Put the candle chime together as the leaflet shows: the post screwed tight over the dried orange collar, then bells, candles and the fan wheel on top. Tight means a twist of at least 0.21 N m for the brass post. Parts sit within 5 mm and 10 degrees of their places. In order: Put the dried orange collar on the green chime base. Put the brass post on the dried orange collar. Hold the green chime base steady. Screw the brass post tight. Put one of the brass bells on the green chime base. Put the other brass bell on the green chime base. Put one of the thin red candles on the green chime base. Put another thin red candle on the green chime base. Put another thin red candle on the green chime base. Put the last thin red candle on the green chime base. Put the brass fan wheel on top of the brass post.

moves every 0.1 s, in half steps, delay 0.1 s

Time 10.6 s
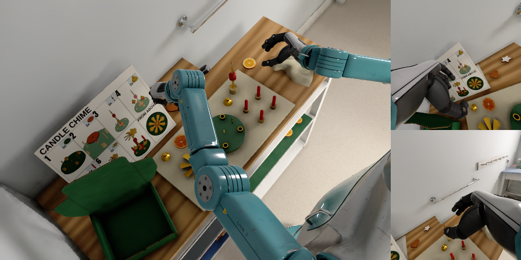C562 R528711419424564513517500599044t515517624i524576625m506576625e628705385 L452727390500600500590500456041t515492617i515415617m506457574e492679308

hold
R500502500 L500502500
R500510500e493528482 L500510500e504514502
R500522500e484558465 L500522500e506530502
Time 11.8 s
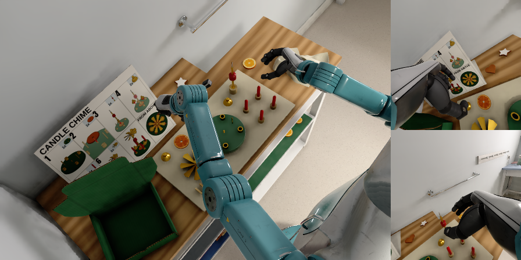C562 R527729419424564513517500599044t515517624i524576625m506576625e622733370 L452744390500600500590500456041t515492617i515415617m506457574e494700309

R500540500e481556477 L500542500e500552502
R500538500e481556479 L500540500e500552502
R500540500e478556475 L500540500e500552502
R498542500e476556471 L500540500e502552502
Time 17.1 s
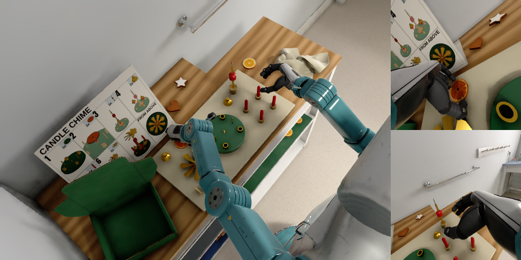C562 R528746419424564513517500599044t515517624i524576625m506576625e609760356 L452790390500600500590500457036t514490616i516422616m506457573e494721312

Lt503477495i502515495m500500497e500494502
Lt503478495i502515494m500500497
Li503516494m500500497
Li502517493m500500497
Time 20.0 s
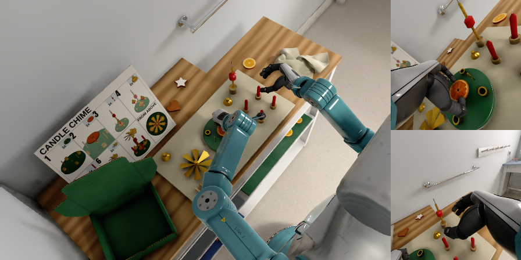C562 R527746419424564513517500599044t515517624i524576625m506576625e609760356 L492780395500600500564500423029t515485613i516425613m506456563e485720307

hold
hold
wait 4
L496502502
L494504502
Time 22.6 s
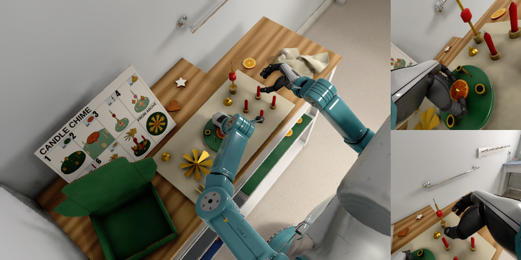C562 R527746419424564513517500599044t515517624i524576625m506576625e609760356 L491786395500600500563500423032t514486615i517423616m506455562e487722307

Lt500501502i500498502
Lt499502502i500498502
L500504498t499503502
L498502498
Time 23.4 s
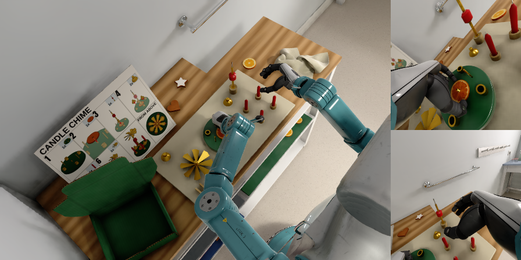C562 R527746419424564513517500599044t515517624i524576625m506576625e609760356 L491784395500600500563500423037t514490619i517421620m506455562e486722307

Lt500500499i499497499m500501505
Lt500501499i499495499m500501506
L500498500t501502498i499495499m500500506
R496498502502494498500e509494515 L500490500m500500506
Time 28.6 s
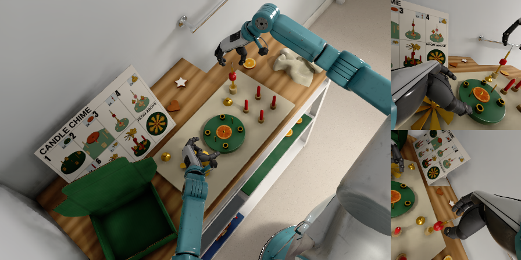C562 R502750442500600500401500515044t515517624i524576625m506576625e582715400 L475774376551561561577500436049t515498624i515410626m506457574e468735259

R500564500 Lt500487500i500511500
R500560500 Lt500489500i500511500
R500544500 Lt500490500i500511500
R500530500 Lt500491500i500512500
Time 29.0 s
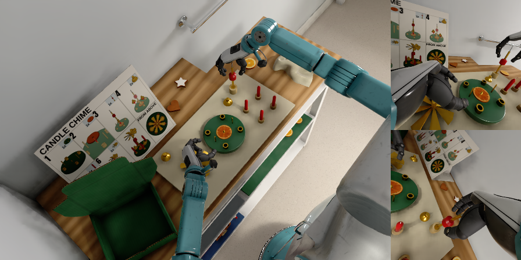C562 R502761442500600500401500515044t515517624i524576625m506576625e582718398 L475774376551561561577500436031t515485624i515421626m506457574e468735259

R500514500 Lt500492500i500506500
R500506500 Lt500498500i500505500
Lt500497500
Rt500503500i500498500m500498500 Li500505499
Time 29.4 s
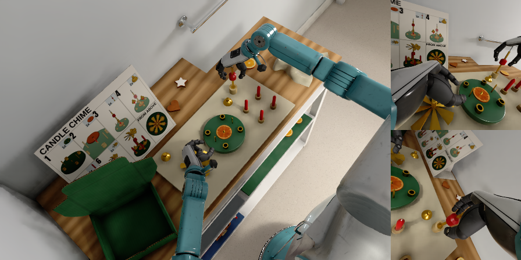C562 R502766442500600500401500515044t515517624i524576625m506576625e581719397 L475774376551561561577500436017t515476624i516431626m506457574e468735259

Rt500505500i500495500m500495500 Lt501492498i501510497m500500498
Lt500499500i499500500m500499500
Rt500504500i500496500m500495500 Lm500500501
Rt500504500i500496500m500495500
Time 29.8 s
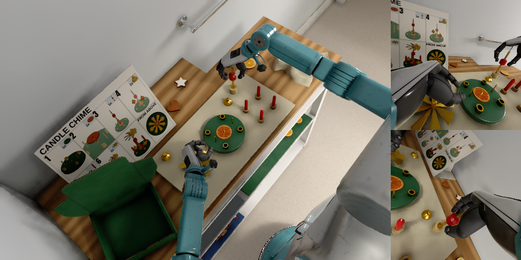C562 R502766442500600500401500515036t515521624i524572625m506573625e581719397 L475774376551561561577500436009t516471624i516438624m506457573e468735259

Ri500496500m500495500 Li500498500m500500501
Rt500504500i500496500m500495500
Rt500504500i500496500m500495500
Rt500504500i500496500m500495500
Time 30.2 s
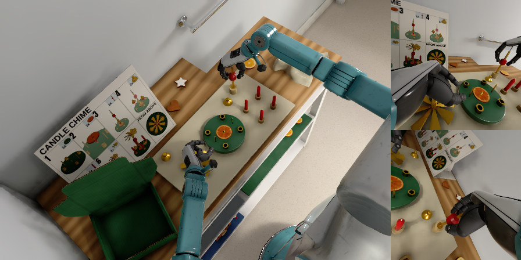C562 R502766442500600500401500515028t516525624i524568625m506567625e581719397 L475774376551561561577500436014t515474624i515433625m506457575e468735259

Rt500501500i500496500m500495500
Rt500499500i500495500m500501500
Rt500504499i500499500m500498499
Rt501513497i499497499m500495498
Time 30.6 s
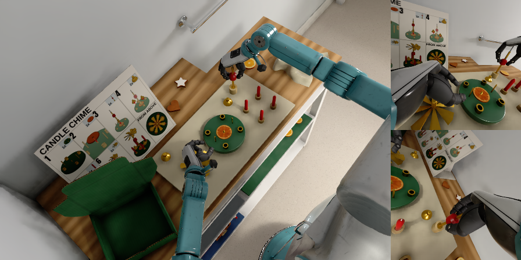C562 R502766442500600500401500515024t515525625i524563626m506564626e581719397 L475774376551561561577500436014t515474624i515433625m506456575e468735259

Rt501520495i499495498m500492497
Rt501515496m500493497
Ri499493498m500492497
hold
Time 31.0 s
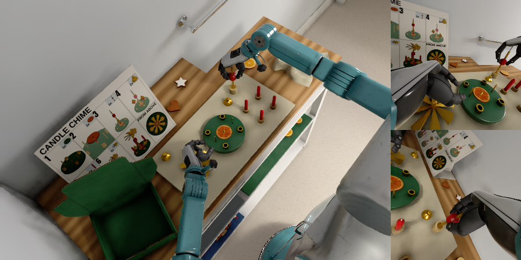C562 R502766442500600500401500515021t516528624i524564625m506564625e581719397 L475774376551561561577500436014t515474624i515433625m506456575e468735259

Rt501514496
Rt501515496
Ri499493498 L502504504
Rm499491497 L506510508
Rt501516496i499492498 L513516513
L515522517
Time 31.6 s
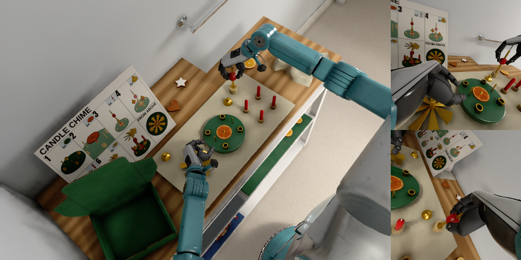C562 R502766442500600500401500515021t516528624i524564625m506563625e581719397 L476776377551561560577500436014t515474624i515433625m506456575e469735260

Rt501517495 L515524517
L513522517
Rm500491496 L511518513
L511518511
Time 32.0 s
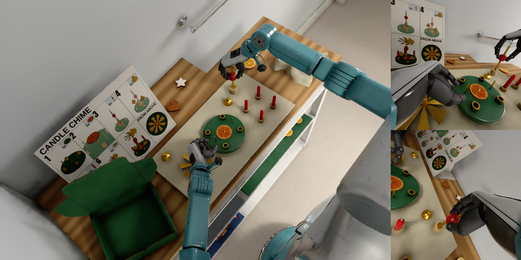C562 R502766442500600500401500515020t516528624i524564625m506563625e581719397 L479780380551561561577500436014t515474624i515433625m506456575e472738263

Rt501518494i498492497 L509514509
Rt501519494i498491497m500490496 L506510508
L504506506
hold
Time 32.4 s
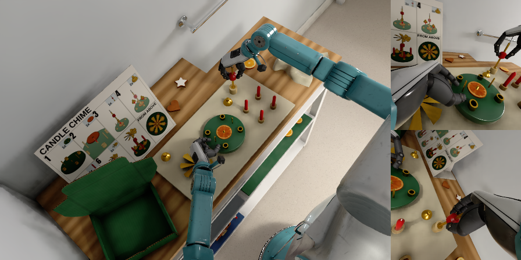C562 R502766442500600500401500515020t516528624i523564625m506563625e581719397 L481783382551561561577500436014t515474624i515433625m506456575e475740266

L500502502
L500502500
hold
hold
hold
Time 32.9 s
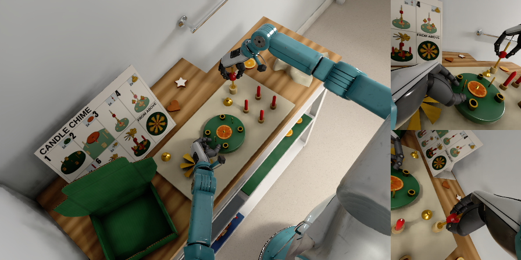C562 R502766442500600500401500515020t516528624i523564625m506563625e581719397 L481783382551561561577500436014t515474624i515433625m506456575e475741266

R500488500
R500474500
R500450500
R500436498
R497436490500494502500
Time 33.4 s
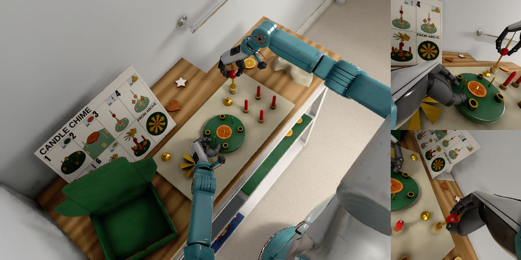C562 R502761442500600500401500515020t516528624i523564625m506563625e582718398 L481784382551561561577500436014t515474624i515433625m506456575e475741266

R495450478500488500500
R492468462500478500500
R487484447500468500500
R486494439500464500500
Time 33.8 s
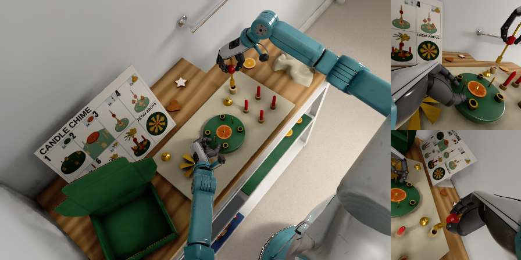C562 R500750436500600500400500504020t516528624i523564625m506563625e582716399 L481784382551561561577500436014t515474624i515433625m506456575e475741266

R486498437498462500500
R486498435498462500500
R484498435500462500500
R486498437500462500500
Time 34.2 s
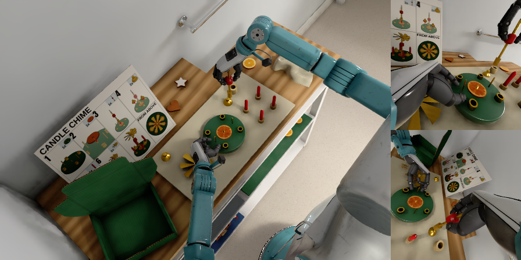C562 R498749425499600500402499480020t516528624i523564625m506563625e580717397 L481784382551561561577500436014t515474624i515433625m506456575e475741266

R486498437500462500500
R486498437498462500500
R484498437498462498500
R484498437500462498500
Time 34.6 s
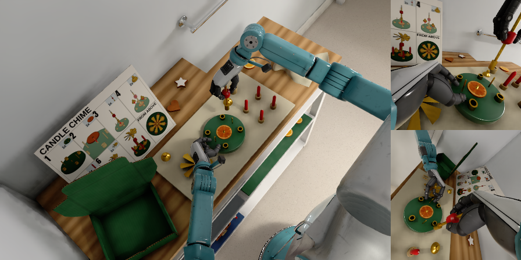C562 R495749411499600500411499454020t516528624i523564625m506563625e576717395 L481783382551561561577500436014t515474624i515433625m506456575e475741266

R486498437500464500500
R489504447500466500500
R491510458500470500500
R494518474500476500500t500519494i499491497
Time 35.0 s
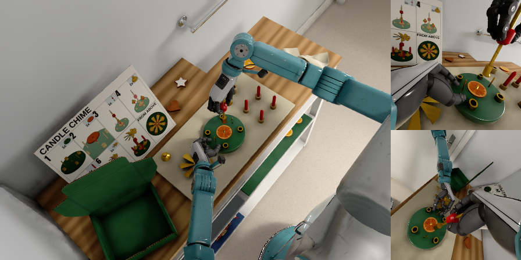C562 R492749399500600500427500432020t516528624i523564625m506563625e571716391 L481783382551561561577500436014t515474624i515433625m506456575e475741266

R497524486498480500500
R498524494498484500500
R500520500500490500500
R500514500500494500500
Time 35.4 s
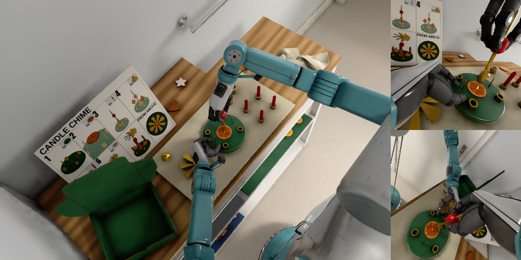C562 R491754395500600499438499421020t515528624i524563625m506563625e567715389 L481784382551561561577500436014t515474624i515433625m506456575e475741266

R500510500500496500500
hold
hold
hold
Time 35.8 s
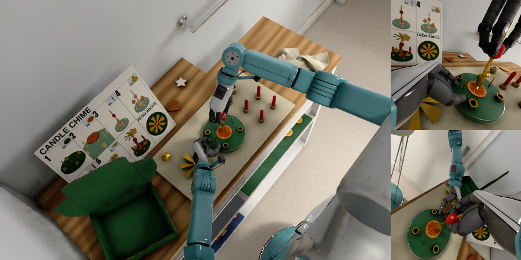C562 R491756395500600499441499419020t515528624i524563625m506563625e566715388 L481784382551561561577500436014t515474624i515433625m506456575e475741266

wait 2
L500502500
L500508500
L500514500
L500516500
L502522500
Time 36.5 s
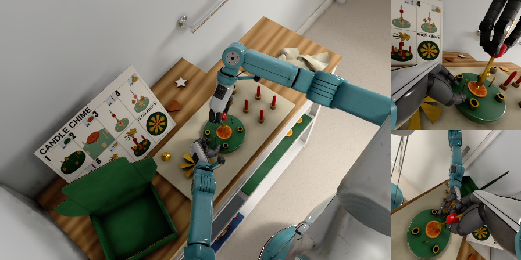C562 R491756395500600500441499419020t515528624i524563625m506563625e566715388 L481784382551561561577500436014t517474624i516433625m506456575e475741266

L502526500t498500500i499499500
Lt497499500
L504526498t496499500
Lt495499500i498498501
hold
Lt494499500i497497501
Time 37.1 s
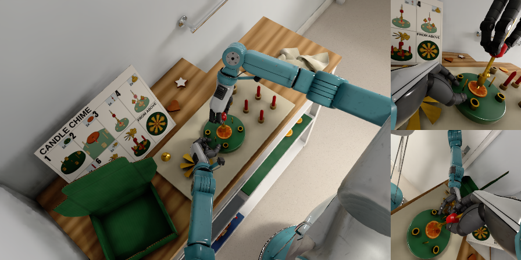C562 R491756395500600500441499419020t515528624i524563625m506563625e566715388 L481784383551560562576501436014t518474625i516434625m506456575e475741267

hold
R498502504 L502530498t493498499
R500504508 L502534498
R498508506 Lt493498499i497496500
R498510504
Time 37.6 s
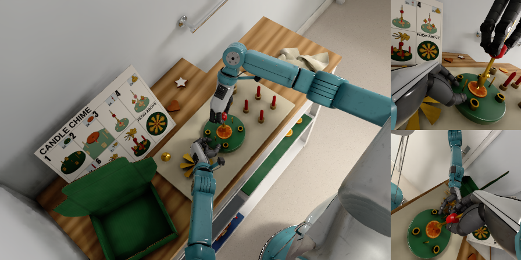C562 R491756395500600500441499419020t515528624i524563625m506563625e566715388 L481784383551559562576502436014t517475624i516434625m506456575e476741267

R498512502 Lt492497499
R498512504502500500500 L502536498i497495501
R498512504 Lt491498499
R498502504
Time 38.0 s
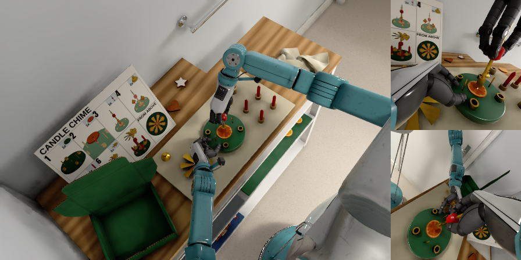C562 R491757395499600501441500419020t515528624i524563625m506563625e566716388 L481784383551559562576502435014t517474624i515433625m506456575e476741267

R498502504498500498500 Lt491498499
R498502504
Lt490497499
Li497494501
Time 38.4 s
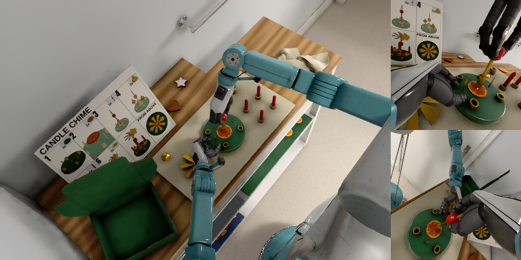C562 R491757395500600500441500419020t515528624i524563625m506563625e566715388 L481784383551559562576502436014t517474624i515434625m506456575e476741267

hold
Lt489497499
R498498504 Lt489497499
R498494504 Li497494501
R496492504
R496494504 Lt488497499
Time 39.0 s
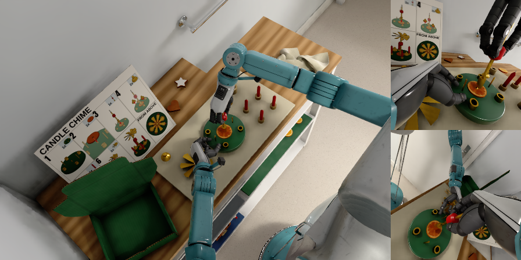C562 R491757395500600500441500419020t515528624i524563625m506563625e566715388 L481784383551559562576502436014t516473624i515433625m506456575e476741267

hold
R498500502
Lt488498498
hold
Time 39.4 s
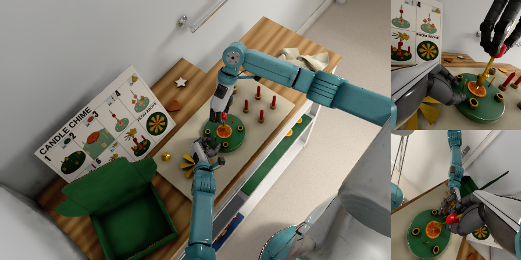C562 R491756395500600500441500419020t515528624i524563625m506563625e566715388 L481784383551559562576502436013t516473625i515433626m506456575e476741267

Lt487499498
hold
Rt502519494
hold
hold
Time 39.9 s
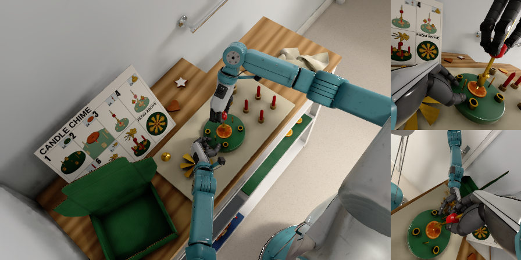C562 R491756395500600500441500419020t516528624i524563625m506563625e566715388 L481784383551559563577502436013t516473624i515433626m506456575e476741267

Lt487499498i498495500
R496502504
R494504506 Lt486500498i498495500
Lt486500499
Lt495498500i500502500m500500499
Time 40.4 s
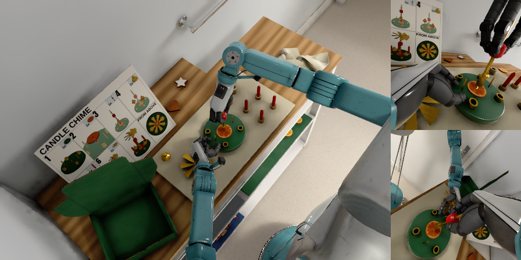C562 R491756396500600500441500419020t516528624i524563625m506563625e565714388 L481784383551559562577502436014t516473624i515432625m506456575e476741267

Lt499492498i502509498m500500497
Lt500485496i502516496
L500534494t499484495i501517495m500500497
Lt498486496m500500497
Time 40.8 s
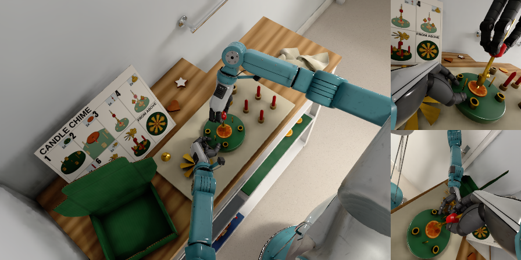C562 R491756396500600500441500419020t516528624i524563625m506563625e565714388 L481785383551559562576502436010t518470623i517433625m506456572e476741267

R500502504502500500500 L505534490t499495499i500512497m500500497
R500504504 L507536488t499503502i499507499m500500497
R500510502 Lt499508503i499504500m500500497
R498512500 L507538490t498510503i498501500m500500497
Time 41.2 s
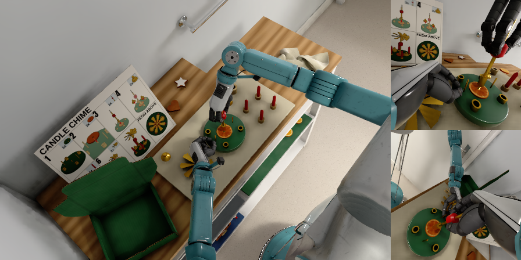C562 R491757396500600501441500419020t516528624i524563625m506563625e566715388 L480785384550559563577503436000t517458620i518438624m506456568e476741267

R498512500 L507540490t498510503i498499500m500500497
R498512502 Lt498510502i498498500m500499499
R498500502 Lt498510503i498497501m500500501
Lt497510503m500500503
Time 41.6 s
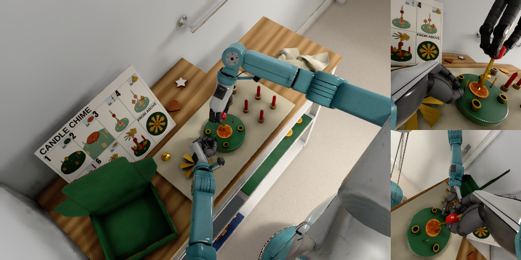C562 R491757396499600501441500419020t516528624i524563625m506563625e565714388 L480785384550559563577503436000t518461621i518438624m506456565e476742268

hold
Lm500500503
hold
hold
R500498502
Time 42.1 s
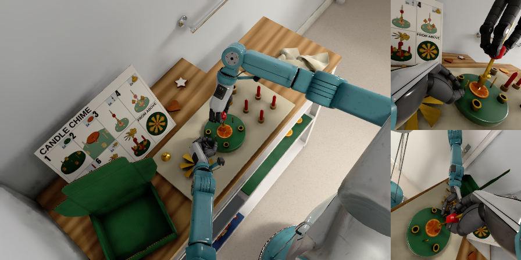C562 R491757396500600501441500419020t516528624i524563625m506563625e565714388 L480785384551559563577503436001t519463622i518438624m506456570e476742267

R500494502 Lt496509502i497496501m500500501
R498492502
R498494502 Lm500500502
Lt496510502
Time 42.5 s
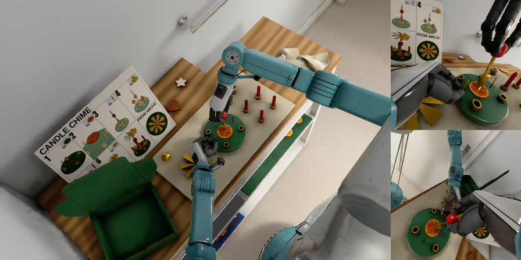C562 R491756396500600501441500419020t516528624i524563625m506563625e566714388 L480785384551559563577503436001t519463622i518438624m506456571e476741267

R498500504
Lm500500501
Li498495501
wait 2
R498502500
R500504498 Lt496509502
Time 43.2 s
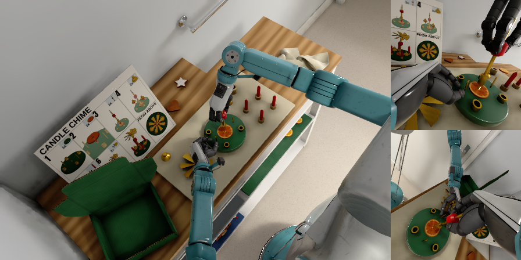C562 R491756396500600501441500419020t516528624i524563625m506563625e565714388 L480785384551559563577503436001t519464622i518439624m506456572e476741267

R502506498 Lm500500501
R502510500
R500512502
R498512502
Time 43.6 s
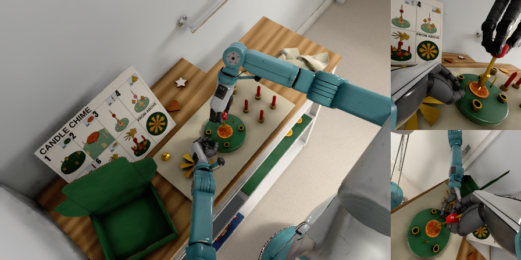C562 R492757395500600501441500419020t516528624i524563625m506563625e566715388 L480785384551559563577503436002t519464622i518439624m506456573e476741267

R496510502
R498510502
R498508502
R498506502
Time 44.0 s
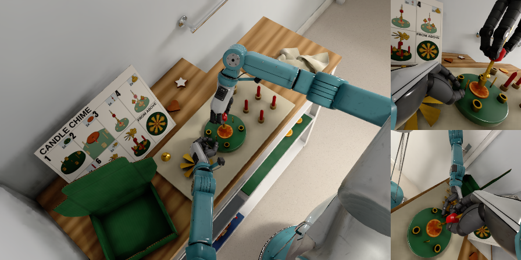C562 R492759395500600501441500419020t516528624i524563625m506563625e566716388 L480785384551559563577503436002t519464622i518439624m506456573e476741267

R496504502
hold
hold
R496504502500538500500t501525491i498488496m500486493
R496504502500576500500t501527490
